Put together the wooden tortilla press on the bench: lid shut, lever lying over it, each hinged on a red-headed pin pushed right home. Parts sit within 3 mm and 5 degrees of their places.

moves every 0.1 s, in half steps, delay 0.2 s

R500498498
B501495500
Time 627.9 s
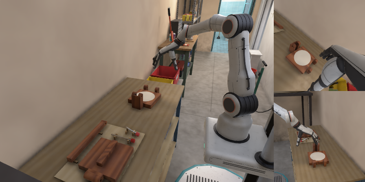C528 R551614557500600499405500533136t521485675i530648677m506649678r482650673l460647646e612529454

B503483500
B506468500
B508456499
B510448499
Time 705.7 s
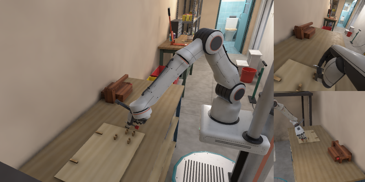C528 R485663454461591514539502592000t525554655i528577657m509563595r486558585l470557577e576542439

R478476608489498495500t502515492i502486491r500501498l500501499
R477476612489498495500
R479478612491498496500
R480478610491498496500t502516491i503485491m500500499r500501499l501500499
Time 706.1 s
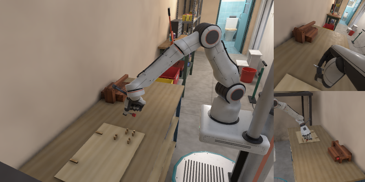C528 R480658477465593505537509592000t524554655i526577657m509563594r486559584l469558576e579538451

R478478610489498495500
R478478610488498497500t502518490i503484490m500501498r500501498l501500499
R478478608490498498500
R478478608491498496500t503519490i503482489l500500499
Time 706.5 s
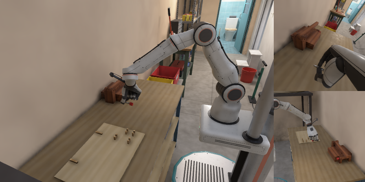C528 R476655497468595496536515592000t524554655i526577657m510563593r486560583l469558575e578538462

R478478610491498496500
R479480606490498498500
R486482583492500498500t503520488i503481487m500500499r499501499l500501499
R490488557496500499500
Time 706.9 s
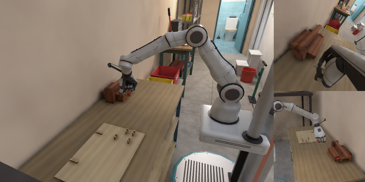C528 R470650523472595486535523591000t525554655i527577657m509564592r486560581l469558574e574542472

R495492530498500500500
Rt504521488i504480487m500500498r500500499l501500499
hold
hold
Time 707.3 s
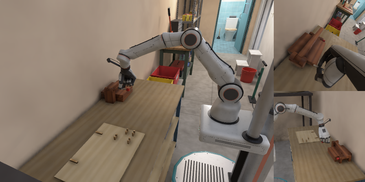C528 R468648534474595482535527590000t524554655i526577657m510564591r485561581l469559573e571546479

R493512502502502500500
R486524505503502503500
R480530507
R477522509
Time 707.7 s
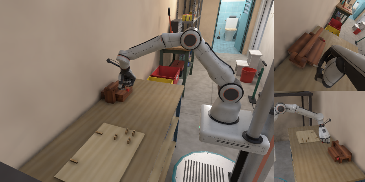C528 R467650534473595483536526590000t524554655i527577657m510564589r486561580l469559573e570547479

R477516509501502502500
R480506507
R489498503
hold
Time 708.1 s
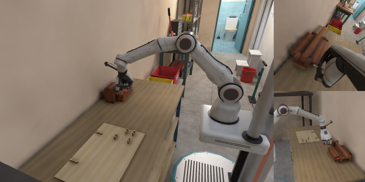C528 R462655536472595485536525590000t524554655i527577657m510564589r486561580l469559573e565551481

hold
R500496500
R498498501
R493498502
R493496504500498502500
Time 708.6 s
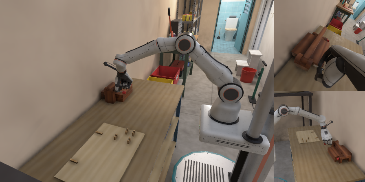C528 R461655536471595485536525590000t524554655i527577657m510564589r486561580l469559573e564553481

R493496504
R495498505
R493500502
hold
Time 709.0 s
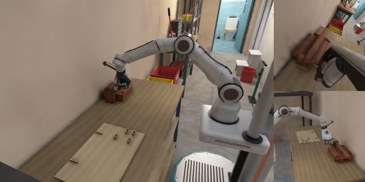C528 R459655537471594484535526590000t524554655i527577657m510564589r486561580l469559573e563554482

hold
hold
R491496504
R482498508
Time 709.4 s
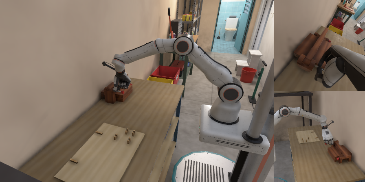C528 R458655538471594484535526590000t524554655i527577657m510564589r486561580l469559573e562555482

R484496506
R495496505500500500500
R497494503
hold
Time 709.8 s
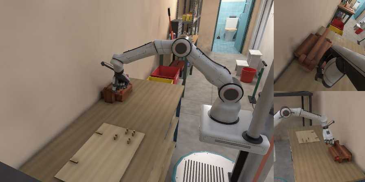C528 R456655538471594484535526590000t524554655i526577657m510564589r486561580l469559573e561557483

R502498500
hold
hold
hold
R502498500
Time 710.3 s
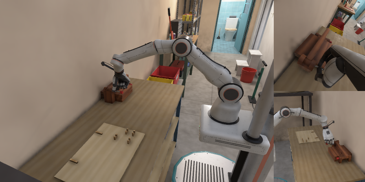C528 R456655538471594484535526590000t524554655i526577657m510564589r486561580l469559573e561557482

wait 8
Rt503512494i502488494r501500499l499500500
Rt500501499i500499499r501500500
Rt500499500i500501500
Rt500498500i500502500
Rt500498500i500502500
Rt500497500i500503500r499500500l501500500
hold
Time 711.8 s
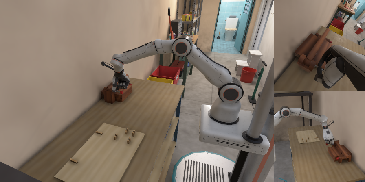C528 R456655538471594484535526590000t524553655i526578657m510564589r487561580l468559573e561557482

Rt501500500i499503500m500499507r500497504l502498505
R511498497500498500500t500498500i499505500m500497510r500497509l501499505
R529500489500494498500t500492500i498509500m499498511l501499505
R550500479501490496500t500488500i499512499m499498506
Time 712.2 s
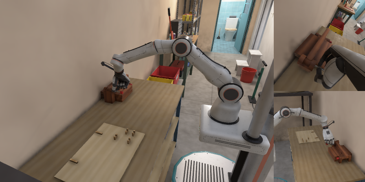C528 R456656538471594484535526590000t524551655i526582657m510563593r486559583l469558575e561557483

R567504471501488496500m500500503r500500503l500499502
R568504465501488496500m500500503r500500503l500500502
R561504461499488496500m500501504r500500503l500500502
R536498461499492496500m500501503r500500503l500500502
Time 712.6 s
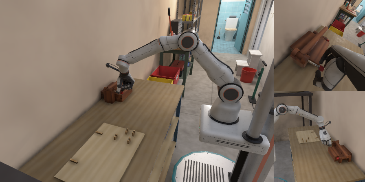C528 R467656533474595483528524593017t524539655i525594656m509561602r486557590l469557579e567549480

R510492459499496496500l500500502
R485488468r500500502
R470490489l501499502
R461494507
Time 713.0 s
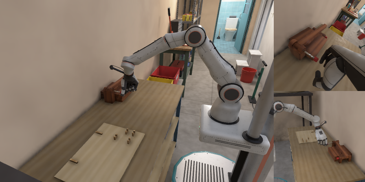C528 R473656525477596481524524594019t524538655i524595656m509561605r486557593l469557582e574542476

R461496517
R454492522501498502500l501499501
R450492521
R447490522i500501501
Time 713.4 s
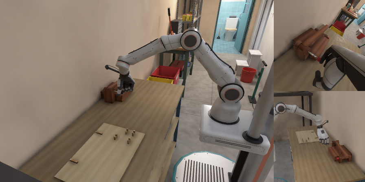C528 R466655525478596481526524593018t524538655i524594656m509561605r486557594l470556584e569547476

R456494522
R464496520
R471498520
R477498517i499504502
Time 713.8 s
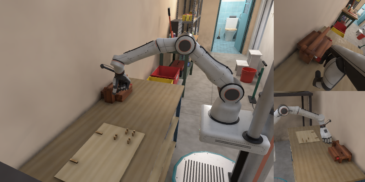C528 R458655528478596482526524594017t524539655i524592656m509561605r486557594l470555584e563553478

hold
Ri499506503
hold
Ri499507502
R491498510i499507502
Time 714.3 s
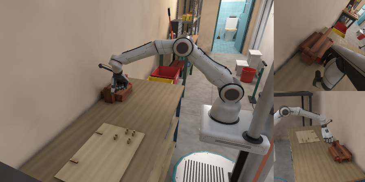C528 R455654530478596482526523594017t524539655i524591656m509561605r486557594l470555584e561556479

R487498511i499508502
R487500511
R489498512
Ri499509503
hold
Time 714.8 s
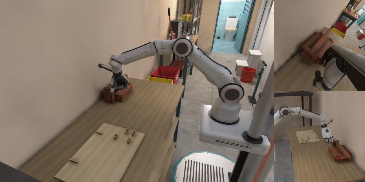C528 R455654530478596482526523594017t524539655i524592656m509561605r486557594l470555584e560556479

Ri499510503
R498496508
R516492500
R539482491t499496500i498512502
R562466480t498491504i498513504
R572450474t496490509i498506508
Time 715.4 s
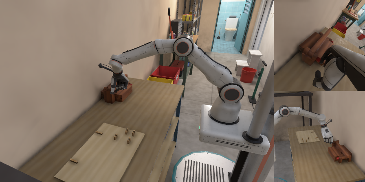C528 R456654530477596483525523594021t524538655i523600658m509562605r486557594l470555584e562555479

R570444474i499501507
R561450478t497497505i500496504
R547460483
R531474489
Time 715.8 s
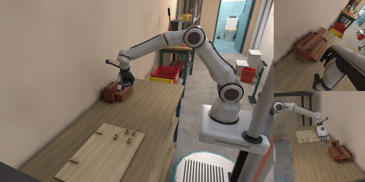C528 R469645525477596482524524594036t521528663i521610666m509562605r486557594l470555584e575542475

R515488496t502498501
hold
hold
hold
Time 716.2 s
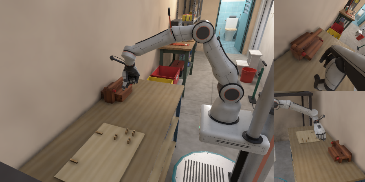C528 R476639522477596482524524594036t520527665i521607667m509562605r486557594l470555584e581537472

hold
hold
hold
hold
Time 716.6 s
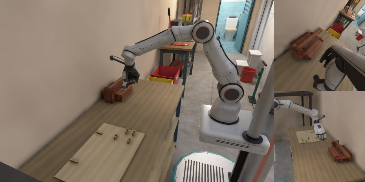C528 R476639522478596482524524594037t521526665i521607667m509562605r486557594l470555584e581537473

hold
hold
hold
hold
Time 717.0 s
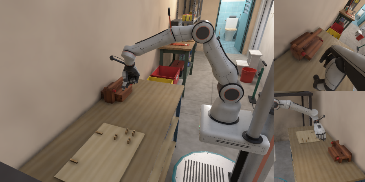C528 R476639522478596482524524594037t521526665i521607667m509562605r486557594l470555584e581537473

done
